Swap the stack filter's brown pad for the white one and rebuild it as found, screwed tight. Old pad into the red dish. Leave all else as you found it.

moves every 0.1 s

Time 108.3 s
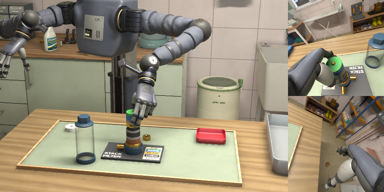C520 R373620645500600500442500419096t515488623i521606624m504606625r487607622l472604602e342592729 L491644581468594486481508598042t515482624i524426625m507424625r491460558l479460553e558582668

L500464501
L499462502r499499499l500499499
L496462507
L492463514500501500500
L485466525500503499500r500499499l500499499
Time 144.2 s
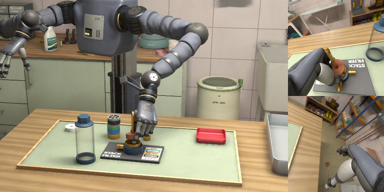C520 R373620645500600500442500419096t515488623i521606624m504606625r487607622l472604602e342592729 L491662581465593491480502598023t515481625i515428626m506457574r490460566l479461560e554586664

Lm500500498r500500498l500500498
Lt500496499i500505499m500500498r500500497
Lt500496500m500500498l501500498
hold
hold
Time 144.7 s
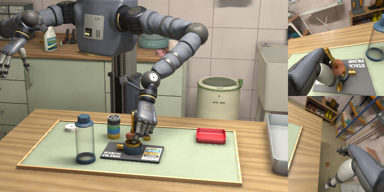C520 R373620645500600500442500419096t515488623i521606624m504606625r487607622l472604602e342592729 L491662581465593491480502598021t515480624i515431625m507457571r490460563l479461557e554586664

Lm500500499r500499499
hold
hold
hold
L500499500500501500500
hold
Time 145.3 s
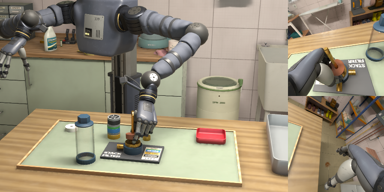C520 R373620645500600500442500419096t515488623i521606624m504606625r487607622l472604602e342592729 L491662581465593491481502598021t515480624i515431625m507457570r490459562l479461557e554586664

hold
hold
hold
hold
L500498501
hold
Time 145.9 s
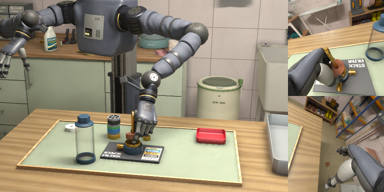C520 R373620645500600500442500419096t515488623i521606624m504606625r487607622l472604602e342592729 L491662581465593491481502598021t515480624i515431625m507457570r490459562l479461557e554585664

hold
L500498500
L500496500
L500495501
L500494501
